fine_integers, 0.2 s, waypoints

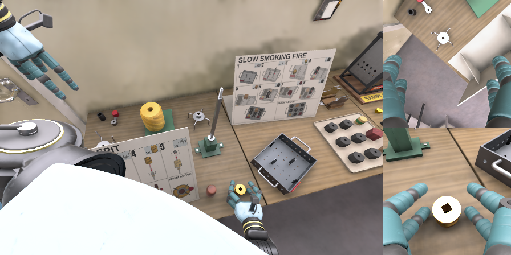R 327 -49 33, 76 44 -48, 50 -87 0, 49, tips 19 -33 131, 19 33 131, -19 33 131, -19 -32 131. L 199 521 388, 0 0 -100, 0 -100 0, 112, tips 19 66 131, 19 -66 131, -19 -66 131, -19 66 131. Base. Head 32 57. Camera 109 38 675, 46 28 -84, 52 -85 0
32694,-4916,3294,-24145,-6454,-14279,4931,1864,-3256,13133,1857,3294,13105,-1857,3286,13101,-1857,-3248,13081,19864,52116,38758,31399,-1,-15,11170,1857,6611,13104,1857,-6613,13102,-1857,-6613,13102,-1857,6614,13101,0,0,0,5514,9995

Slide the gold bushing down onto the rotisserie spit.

32683,-4829,3294,-24156,-6459,-14267,3269,1864,-2056,13133,1857,2094,13105,-1857,2086,13101,-1857,-2048,13081,19864,52113,38759,31409,-1,-19,11170,1857,6612,13103,1857,-6616,13100,-1857,-6616,13100,-1857,6616,13100,-32,-3,0,5497,9972
